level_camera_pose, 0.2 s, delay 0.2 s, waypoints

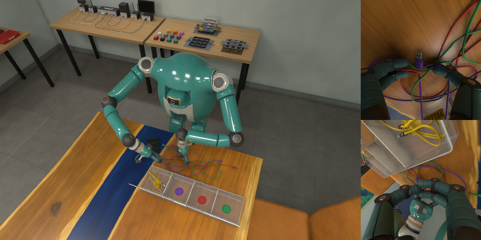R -162 1159 705, 68 72 -13, -40 51 76, 0, tips 0 -7 130, 12 3 131, -12 3 131. L -30 1249 773, 2 100 -6, 39 -6 -92, 43, tips 0 31 130, 12 -30 131, -12 -29 131. Base. Camera 2017, -3 75 66, 100 4 0
R460790426568572487460551576000t500500500i500500500m500500500 L492812443502600494539494408043t500500500i500500500m500500500 B500500500

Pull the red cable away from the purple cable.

R463783431572569490461551577000t500506496i500495497m500496497 L492812443502600495539495408043i500500501m500501500
